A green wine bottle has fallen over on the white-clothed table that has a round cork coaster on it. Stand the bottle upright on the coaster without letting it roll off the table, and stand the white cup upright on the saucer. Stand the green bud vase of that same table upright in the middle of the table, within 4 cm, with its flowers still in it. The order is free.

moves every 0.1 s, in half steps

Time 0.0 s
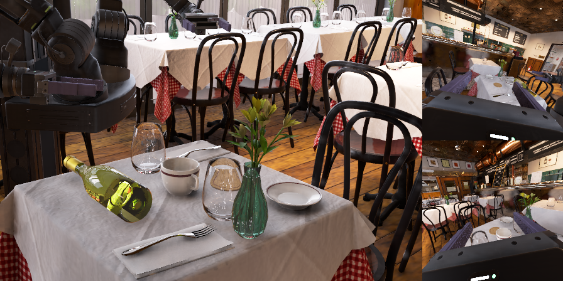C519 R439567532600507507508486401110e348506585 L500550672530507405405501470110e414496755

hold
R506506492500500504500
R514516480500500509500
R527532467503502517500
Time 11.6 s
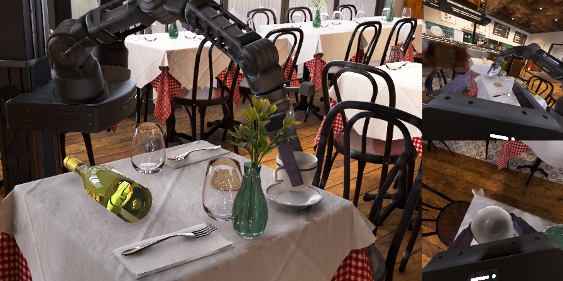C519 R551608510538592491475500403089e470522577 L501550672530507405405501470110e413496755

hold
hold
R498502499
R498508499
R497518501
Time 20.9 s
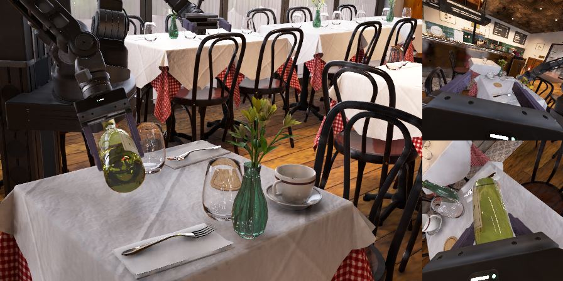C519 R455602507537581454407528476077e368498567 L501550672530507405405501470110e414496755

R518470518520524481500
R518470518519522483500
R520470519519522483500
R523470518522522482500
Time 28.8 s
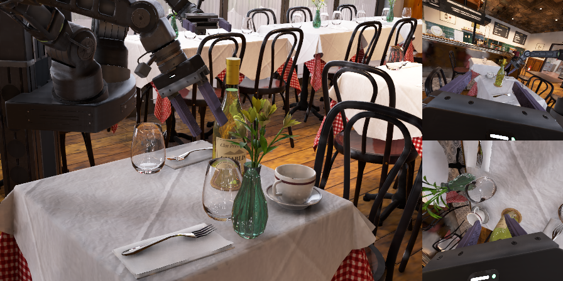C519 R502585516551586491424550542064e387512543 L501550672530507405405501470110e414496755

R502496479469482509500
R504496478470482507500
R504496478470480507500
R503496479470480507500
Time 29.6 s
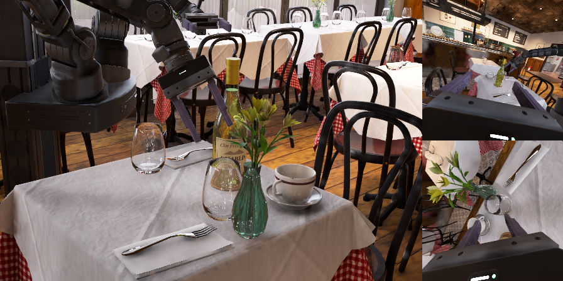C519 R504584507547582467413548497064e394503548 L501550672530507405405501470110e414496755

R504494478470482507500
R504494478470480507500
R504494478470480507500
R504494478470482507500e511494505
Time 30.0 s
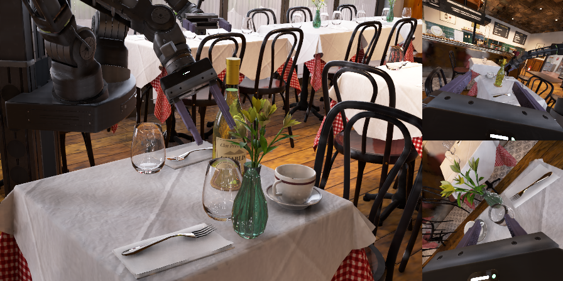C519 R505583501548575454412538471064e397500550 L501550672530507405405501470110e414496755

R504494478470482507500
R505496476470482507500
R509496478470482507500
R509496478470482507500
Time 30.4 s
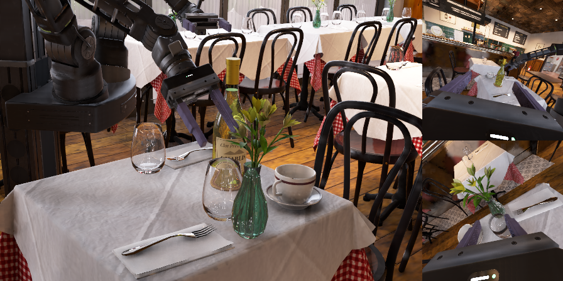C519 R507583496551566445416523451064e399500550 L501550672530507405405501470110e414496755

R510496476470480507500
R510498474470480507500
R513500473472484507500
R513502473477486507500
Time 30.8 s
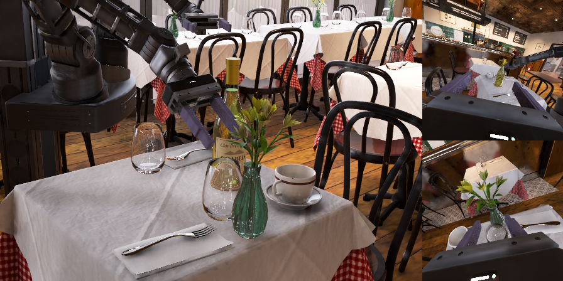C519 R510583490555556438423505436064e399505546 L501550672530507405405501470110e414496755

R510504478486492502500
R507504486496498500500
hold
hold
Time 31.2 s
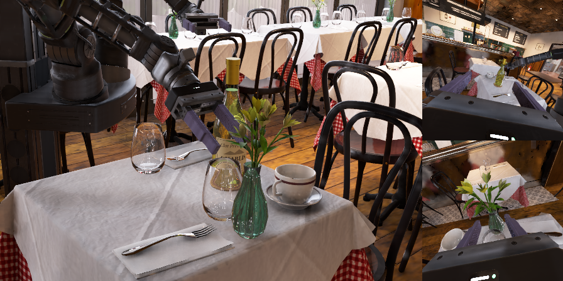C519 R512584486557553437426500433064e400508543 L501550672530507405405501470110e414496755

hold
hold
R508508488
R521518475
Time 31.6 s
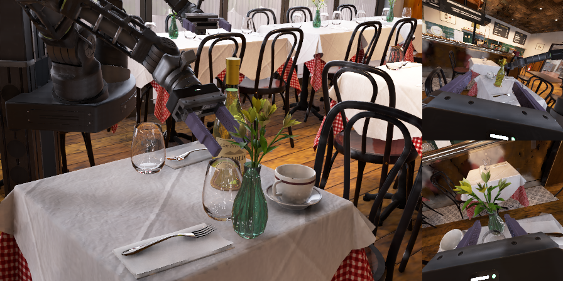C519 R513585484557553437426500433064e400509542 L501550672530507405405501470110e414496755

R537532456
R547544445498500499500
R547544449
R538534458
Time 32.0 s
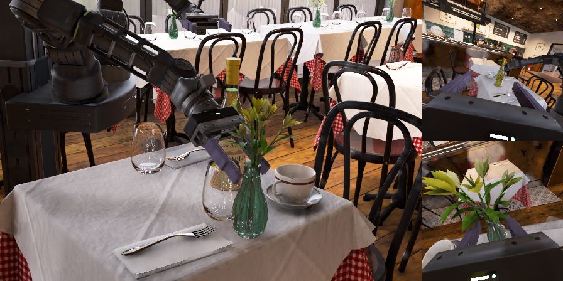C519 R523595473557553437426500433064e408523534 L501550672530507405405501470110e414496755

R522520473
R511508487
R504500497
hold
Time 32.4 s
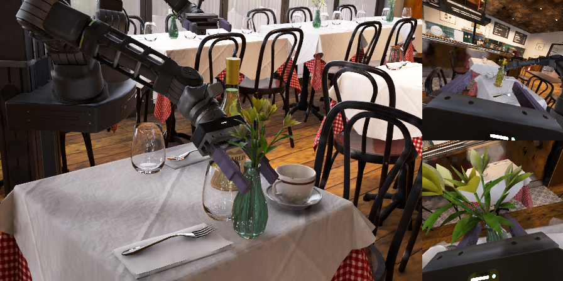C519 R526597470557553437426500433064e411528532 L501550672530507405405501470110e414496755

R497498501
R497498501500500500460
R497498501500500500460
R499496502500500500460
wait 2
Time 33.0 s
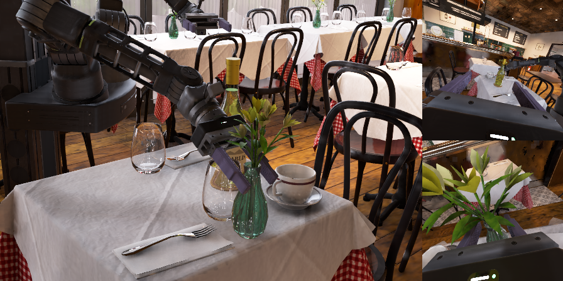C519 R526597470557553437426500433058e411528532 L501550672530507405405501470110e414496755

R497498501500500500460
R497498501500500500467e503492504
hold
hold
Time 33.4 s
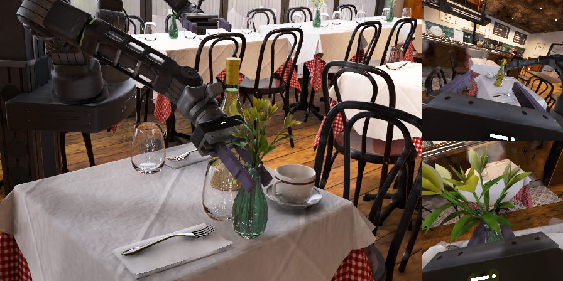C519 R526597470557553437426500433032e412527533 L501550672530507405405501470110e414496755

hold
R499496502
R499486502
R499474502
R497462501
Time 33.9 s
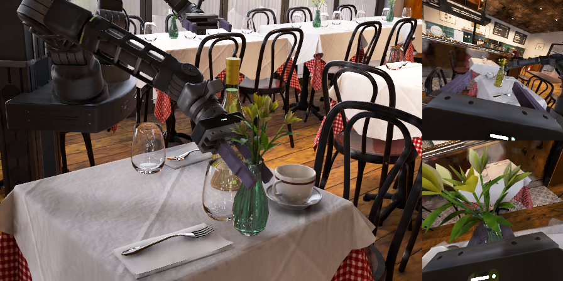C519 R526595470557553437426500433032e412525533 L501550672530507405405501470110e414496755

R497460501
R497472501
hold
hold
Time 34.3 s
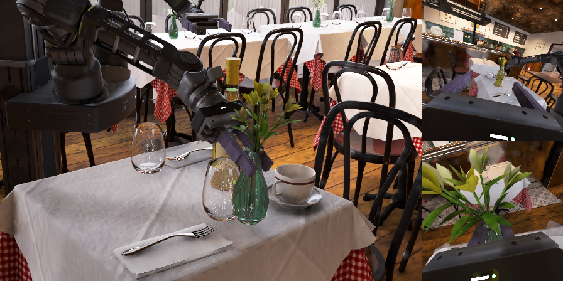C519 R525589470556553437426500433032e411522535 L501550672530507405405501470110e414496755

hold
R487486494
R471476482501496498500
R447478467500490500500
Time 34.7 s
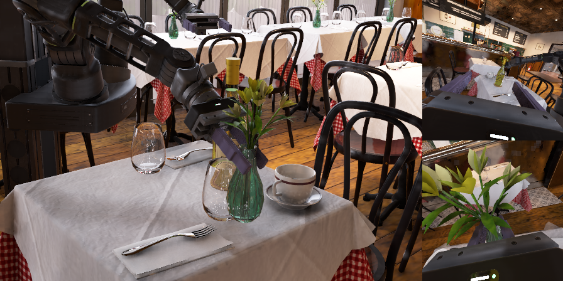C519 R521587467558553438427500432032e409520536 L501550672530507405405501470110e414496755

R427486453498486499500e455470516
R418492449500482500500e457468519
R415496454500482500500e468470520
R415496483500482500500e458470522
